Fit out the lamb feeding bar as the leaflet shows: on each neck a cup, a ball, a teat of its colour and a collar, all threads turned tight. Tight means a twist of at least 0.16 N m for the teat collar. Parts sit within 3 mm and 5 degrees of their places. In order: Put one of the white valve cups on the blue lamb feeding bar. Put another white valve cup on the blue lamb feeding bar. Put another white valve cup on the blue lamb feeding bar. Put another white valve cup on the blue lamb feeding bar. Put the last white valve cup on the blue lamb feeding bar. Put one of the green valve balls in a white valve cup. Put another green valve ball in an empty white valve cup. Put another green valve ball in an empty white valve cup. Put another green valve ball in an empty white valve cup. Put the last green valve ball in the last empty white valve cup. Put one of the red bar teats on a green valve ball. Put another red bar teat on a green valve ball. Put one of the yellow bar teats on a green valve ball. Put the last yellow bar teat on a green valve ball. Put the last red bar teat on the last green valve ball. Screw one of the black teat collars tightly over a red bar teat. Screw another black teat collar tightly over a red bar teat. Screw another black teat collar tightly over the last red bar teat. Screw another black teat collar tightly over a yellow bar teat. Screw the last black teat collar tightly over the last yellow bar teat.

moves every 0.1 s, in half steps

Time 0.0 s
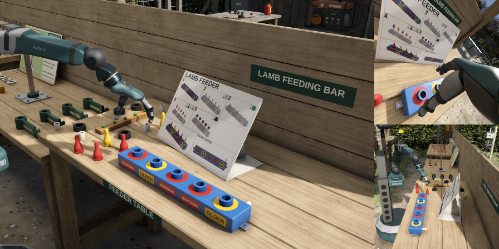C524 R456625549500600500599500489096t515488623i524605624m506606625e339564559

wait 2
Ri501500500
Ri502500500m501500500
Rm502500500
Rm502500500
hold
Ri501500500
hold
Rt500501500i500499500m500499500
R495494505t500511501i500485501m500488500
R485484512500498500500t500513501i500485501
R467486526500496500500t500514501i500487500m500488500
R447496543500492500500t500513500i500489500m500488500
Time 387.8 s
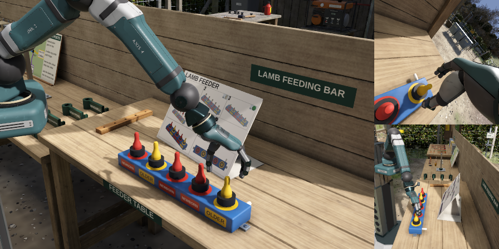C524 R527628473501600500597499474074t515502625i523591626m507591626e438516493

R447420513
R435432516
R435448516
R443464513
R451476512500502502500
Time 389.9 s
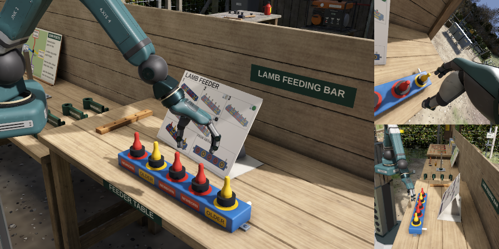C524 R508614478500600500597500474074t515502625i523591626m507591626e419498497

hold
hold
hold
hold
hold
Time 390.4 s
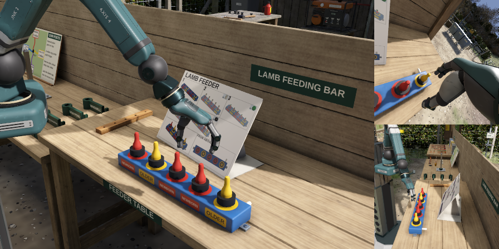C524 R508614478500600500597500474074t515502625i523591626m507591626e419498497

done
